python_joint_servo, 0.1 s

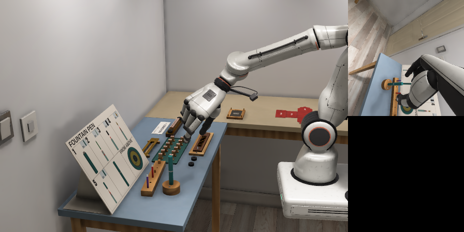R joints 6 -23 135 -130 -42 94, 498 33 237, 35 -23 -91, 55 84 0, 45, tips 21 21 176, 22 112 178, 9 62 105, -14 57 94, -30 55 85. Torso joints 466. Base. Camera 358 1523 863, 13 -93 -35, -99 -13 -3
arm.servo_j([0.101, -0.408, 2.355, -2.263, -0.740, 1.648])
arm.gripper.move(0.045)
arm.move_thumb(0.021, 0.021, 0.176)
arm.move_index(0.022, 0.112, 0.178)
arm.move_middle(0.009, 0.062, 0.105)
arm.move_ring(-0.014, 0.057, 0.094)
arm.move_little(-0.030, 0.055, 0.085)
torso.move(0.466)
base.move(0.000, 0.000, 0.000)

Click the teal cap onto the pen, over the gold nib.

finish()
